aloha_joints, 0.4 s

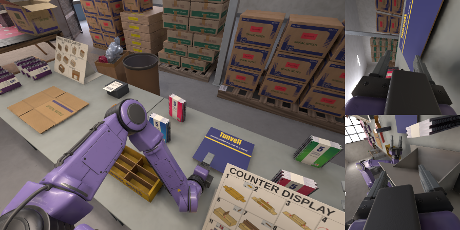R joints 97 80 76 92 -1 -91 27, 481 -307 249, 0 87 -50, 0 -50 -87, 78. L joints 95 12 37 110 -151 -101 81, 535 63 74, 96 -10 -26, -25 3 -97, 59. Torso joints 757. Base. Head 26 43. Camera 125 36 699, 66 32 -68, 44 -90 0
[1.650, 0.215, 0.638, 1.921, -2.636, -1.762, 1.419, 0.63, 1.688, 1.395, 1.333, 1.607, -0.023, -1.585, 0.465, 0.83, 0.757, 0.000, 0.000, 0.000, 0.455, 0.743]

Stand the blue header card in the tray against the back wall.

[1.607, 0.111, 0.566, 1.801, -2.624, -1.726, 1.498, 0.63, 1.685, 1.395, 1.332, 1.606, -0.023, -1.583, 0.459, 0.83, 0.759, 0.000, 0.000, 0.000, 0.455, 0.743]
